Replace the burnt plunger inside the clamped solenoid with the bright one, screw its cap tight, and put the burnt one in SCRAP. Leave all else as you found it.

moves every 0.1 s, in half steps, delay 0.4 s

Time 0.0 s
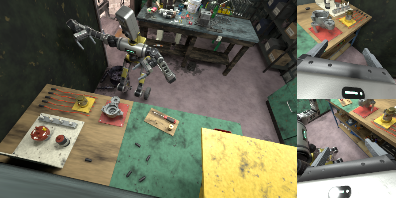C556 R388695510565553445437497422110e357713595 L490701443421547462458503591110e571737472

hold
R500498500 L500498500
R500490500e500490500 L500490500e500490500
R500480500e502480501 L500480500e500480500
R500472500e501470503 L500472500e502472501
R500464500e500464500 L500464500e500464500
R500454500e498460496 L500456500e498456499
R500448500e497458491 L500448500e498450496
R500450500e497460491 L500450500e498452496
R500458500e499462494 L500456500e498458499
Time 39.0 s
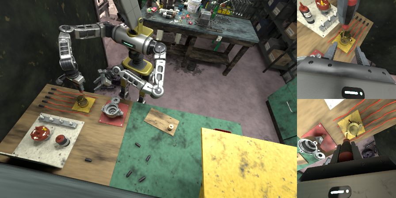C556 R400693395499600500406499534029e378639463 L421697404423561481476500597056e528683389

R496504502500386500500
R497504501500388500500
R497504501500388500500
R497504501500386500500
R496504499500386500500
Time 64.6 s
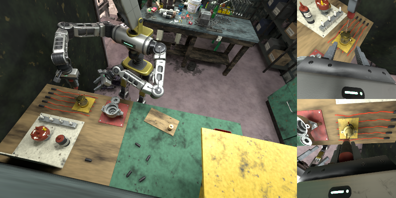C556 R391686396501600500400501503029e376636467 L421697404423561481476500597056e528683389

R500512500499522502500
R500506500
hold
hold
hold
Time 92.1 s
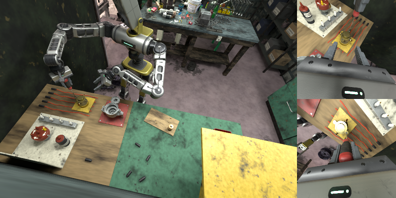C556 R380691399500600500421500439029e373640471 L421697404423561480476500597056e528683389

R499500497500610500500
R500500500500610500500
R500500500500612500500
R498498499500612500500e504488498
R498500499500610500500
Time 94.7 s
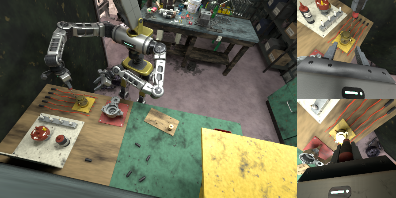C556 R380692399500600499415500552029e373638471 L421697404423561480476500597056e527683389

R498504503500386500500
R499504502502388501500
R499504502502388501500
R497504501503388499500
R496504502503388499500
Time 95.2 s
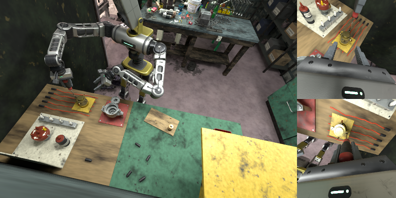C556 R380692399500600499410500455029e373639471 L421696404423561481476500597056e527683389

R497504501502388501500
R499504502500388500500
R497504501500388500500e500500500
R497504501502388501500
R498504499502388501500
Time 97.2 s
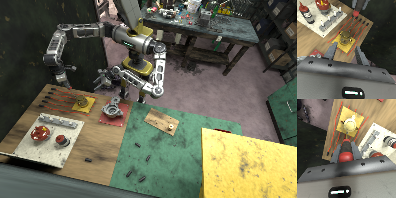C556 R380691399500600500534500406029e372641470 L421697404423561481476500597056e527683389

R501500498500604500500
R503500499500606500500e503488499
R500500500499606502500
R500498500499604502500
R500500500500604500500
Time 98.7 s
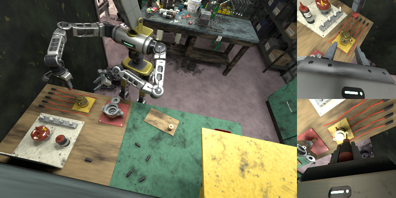C556 R380692398500600499406500534029e373638471 L421697404423561480476500597056e528683389

R500502500500386500490
R500502500501388498490
R500502500501388498500
R502502501501388498500
R501502503501390498490
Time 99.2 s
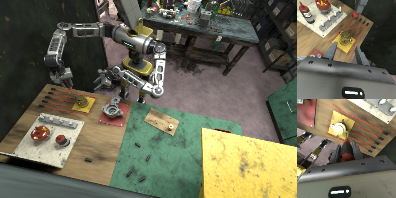C556 R380692399499600500415500447033e373639471 L421697404423561481476500597056e528683389

R499502502500390500490e499500502
R497502501500390500490
R497500501500390500490
R498500499500390500476
R499500497500416500500
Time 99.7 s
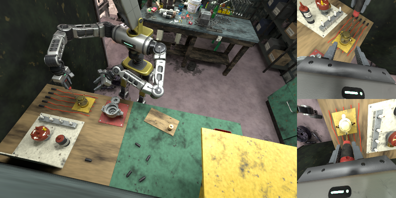C556 R380693399500600500496500400034e372642471 L421697404423561480476500597056e528683389

R501500498500460500500
hold
R500500500500498500500
hold
R500500500
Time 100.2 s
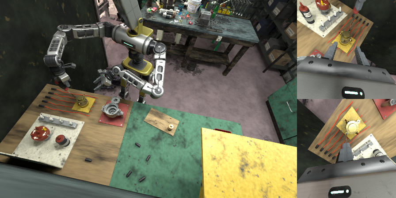C556 R380693399500600500577500436000e372643471 L421697404423561481476500597056e527683389

hold
R502500501499500502500
R503500502496500502500
R503498502496500502500
R503498502496500502500
R503498502
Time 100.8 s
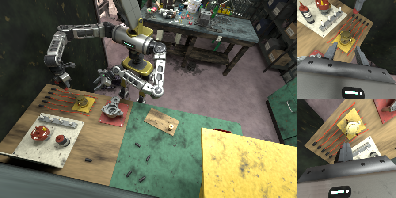C556 R380693399500600500580500440000e372643470 L421697404423561481476500597056e527683389

R502500504499500502500
R501500503499500502500
R500500500500500500540
R500500500500500500540
R502500501500500500540
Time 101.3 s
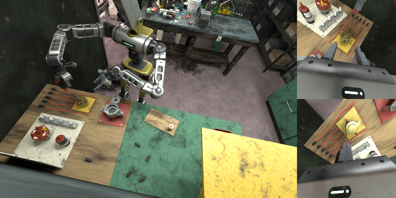C556 R381693399498600497580499440000e371642472 L421697404423561481476500597056e527683389

R500500500500500500518
hold
hold
R499502502498500499500
R495502504496498495500
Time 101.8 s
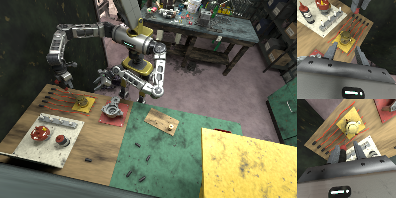C556 R381692400498600496580500440043e371642473 L421697404423561481476500597056e527683389

R488502507494496491500
R482502509493494486500
R480502508492494483500
R479502503497494483500
R481502497503494485500
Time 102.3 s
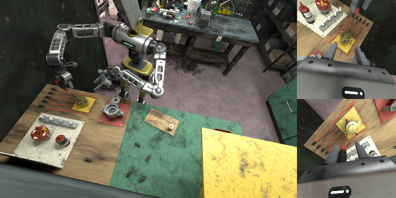C556 R380693400499600495581498441052e370643474 L421697404423561481476500597056e527683389

R483502489509496487500
R487502484512496489500
R489502483512496489500
R492500487511498491500
R494500491509500494500
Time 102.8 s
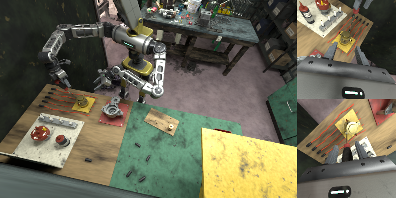C556 R375693401514599492582484446052e368646477 L421697404423561480476500597056e527683389

R496500495505500496500
hold
hold
R500500500500500500460
R500500500500500500460
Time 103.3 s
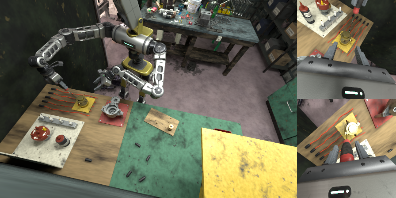C556 R373693398523597503582482446052e374647467 L421697404423561480475500597056e527683389

R500500500500500500463
hold
hold
hold
R504500501499500504500
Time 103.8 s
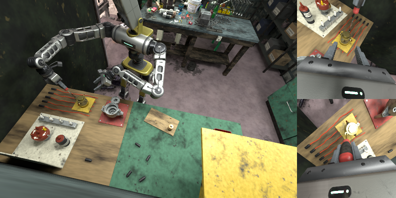C556 R372693397524597503582482446029e375647466 L421697404423561481476500597056e527683389

R509498501499500509500
R513498502498502513500
R518500502499502516500
R519500503498502518500
R519502503497502519500
R517502504498502518500
R515504503498502513500
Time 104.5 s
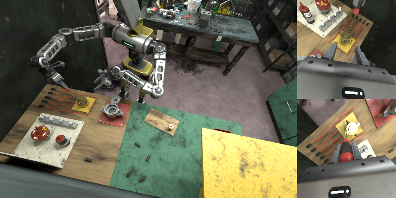C556 R374693398518598503583486446029e374646467 L421697404423561481476500597056e527683389

R509504501499500509500
R506504502500500507500
hold
hold
hold
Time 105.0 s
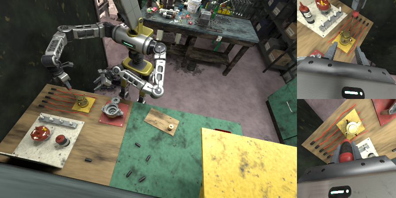C556 R379693398503600500583498444029e372643470 L421697404423561481476500597056e528683389

R498506499500484500500
R498506499502470501500
R498506499502462501500
R498506499500460500500
R499506502500458500500
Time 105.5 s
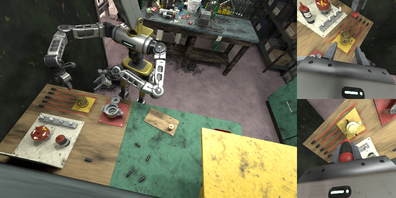C556 R380693399500600499584500445029e372643470 L421697404423561480476500597056e528683389

R501506503503464499500
R501506503503476499500
hold
hold
R500506500502508501500
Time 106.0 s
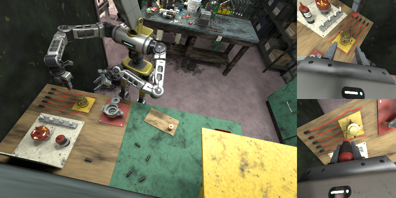C556 R380693398500600499596500472030e372643470 L421697404423561480476500597056e527683389

R500504500502530501500
R500504500502564501500e503492499
R499504502501594498500
R499504502501608498500
R499504502501612498500
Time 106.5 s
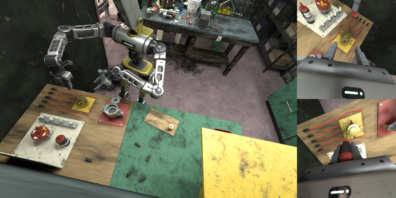C556 R380693398500600499596500472029e372643470 L421697404423561480476500597056e527683389

R502504501502612501500
R502504501502612501500
R502504501501610498500
R500504500501610498500e502492501
R500504500501612498500
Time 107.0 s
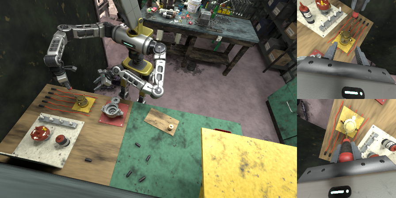C556 R380693399500600499539499408029e372642470 L421697404423561480476500597056e527683389

R502504501500612500500
R502504501500612500500
R500504500500610500500
R500504500501610498500
R501504498501612498500e503490502
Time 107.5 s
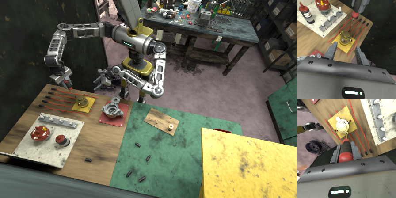C556 R380693399500600500443500418029e373640470 L421697404423561481476500597056e527683389

R501504498500612500500
R501504498500612500500
R498504499500612500500
R498504499500610500500
R498504499500610500500
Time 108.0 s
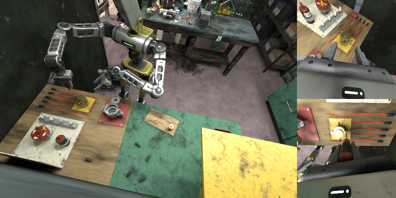C556 R380693399500600500400500504029e373639470 L421697404423561480476500597056e527683389

R498504499500612500500
R498504499500612500500
R498504499500610500500e505486496
R498504499502610501500
R498504499502612501500
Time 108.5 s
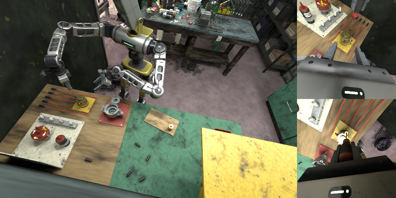C556 R380693398500600500450500587029e373637470 L421697404423561480476500597056e528683389

R498504499502612501500
R497504501500606500500
R499504502500578500500
R499504502502544501500
R500504500502510501500
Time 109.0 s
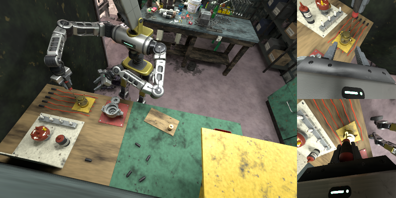C556 R380693398500600500547500588029e374635470 L421697404423561480476500597056e527683389

R500504500502480501500
R499504502502440501500
R499504502500408500500
R497504501500394500500
R498504499502392501500
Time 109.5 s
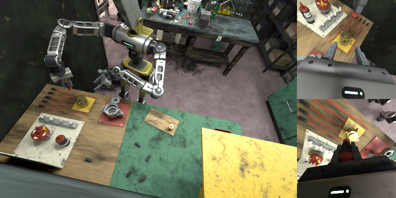C556 R380693398500600500581500559029e375633470 L421697404423561481476500597056e527683389

R500504500502392501500
R500504500502390501500e500504500
R499504502500390500500
R499504502500390500500
R500504500500390500500
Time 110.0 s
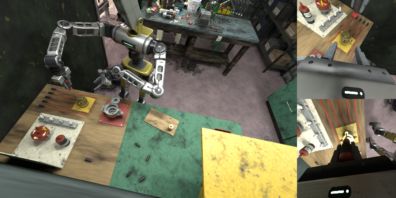C556 R380693398500600500511500599029e374636470 L421697404423561480476500597056e527683389

R500504500502390501500
R500504500500390500500
R499504502500390500500
R499504502500392500500
R500504500500392500500e499502502
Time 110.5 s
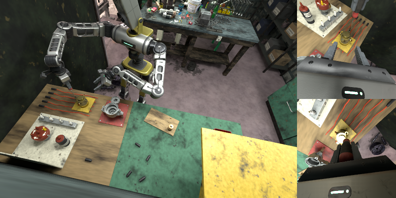C556 R380693399500600500423500564029e373638470 L421697404423561480476500597056e527683389

R498504499500390500500
R498504499500390500500
R498504499501390498500
R500504500501390498500
R500504500500390500500
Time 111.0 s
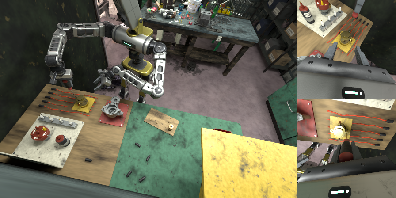C556 R380693399499600500404499472029e373639471 L421697404423561480476500597056e528683389

R500504500500390500500
R500504500501392498500
R500504500501392498500
R500504500501390498500e501500498
R500504500500390500500
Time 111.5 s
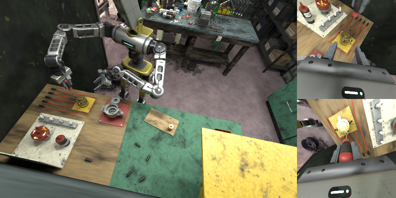C556 R380693399499600500470499405029e372641470 L421697404423561480476500597056e527683389

R500504500502390501500
R500504500502394501500
R500504500503414499500
R500504500503434499500
R499504502502450501500
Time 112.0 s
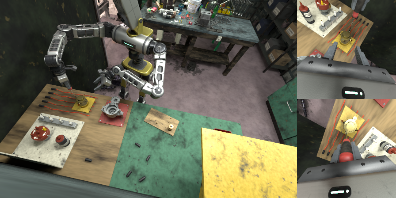C556 R380693399500600499562500422029e372642471 L421697404423561480476500597056e527683389

R499504502500462500500
R499504502501478498500
hold
hold
R500496500 L500500500500500500507
